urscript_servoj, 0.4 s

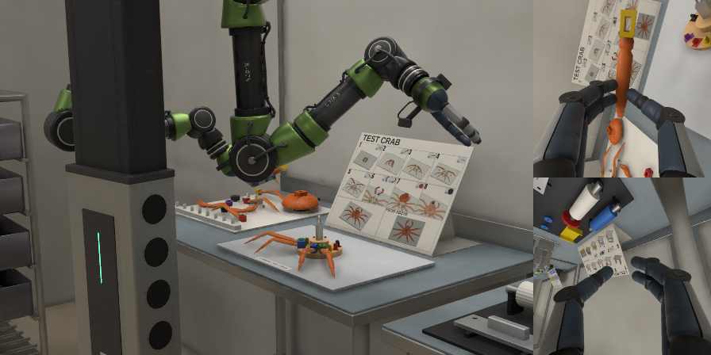R joints 50 -6 138 -40 -84 -92, 314 -603 1229, 46 -54 -71, 72 70 -6, 25, tips 0 -21 145, 12 20 147, -12 21 147. L joints -19 -32 127 21 -68 -7, 393 39 1076, 79 -52 -33, -44 -10 -89, 10, tips 0 13 144, 12 -14 146, -12 -13 146. Torso joints 816. Base. Camera -1042 -1391 1436, 69 70 -18, 71 -71 -2
servoj([0.8656, -0.1020, 2.4083, -0.6964, -1.4712, -1.6077]) # right
rq_move(205) # right
set_thumb([0.000, -0.021, 0.145]) # right
set_index([0.012, 0.020, 0.147]) # right
set_middle([-0.012, 0.021, 0.147]) # right
servoj([-0.3300, -0.5588, 2.2200, 0.3694, -1.1874, -0.1143]) # left
rq_move(235) # left
set_thumb([0.000, 0.013, 0.144]) # left
set_index([0.012, -0.014, 0.146]) # left
set_middle([-0.012, -0.013, 0.146]) # left
set_torso([0.816])
set_base([0.000, 0.000, 0.0000])

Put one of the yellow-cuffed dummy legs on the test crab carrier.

set_index([0.012, 0.021, 0.147]) # right
servoj([-0.5715, -0.4849, 2.1798, 0.0436, -1.1217, -0.4873]) # left
rq_move(255) # left
set_thumb([0.000, -0.005, 0.135]) # left
set_index([0.012, 0.002, 0.139]) # left
set_middle([-0.012, 0.002, 0.140]) # left
set_base([0.000, 0.000, 0.0001])
